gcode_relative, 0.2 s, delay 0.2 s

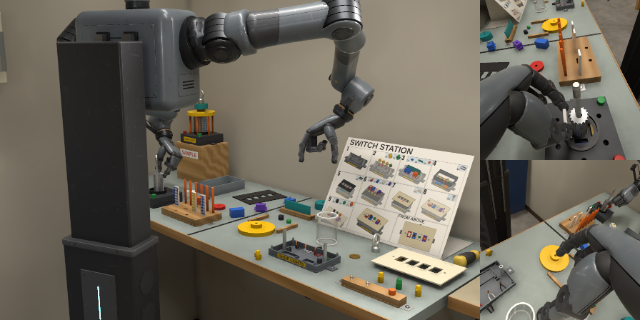R 353 -394 243, -32 -5 -95, 0 100 -5, 53, tips 17 -1 124, 28 94 125, 6 44 75, -13 40 66. L 507 239 104, -40 16 -90, 12 99 12, 8, tips 17 -30 124, 25 -64 125, 6 -45 63, -14 -43 56. Base. Camera -1151 -834 581, 89 41 -21, 42 -91 -1

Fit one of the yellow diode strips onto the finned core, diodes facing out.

T2 G91 G1 X0.0 Y0.0 Z0.0 A0.0 B0.0 C0.0 S14.9
T2 M100 (thumb) -0.3 1.5 0.1
T2 M100 (index) 0.0 -1.5 0.1
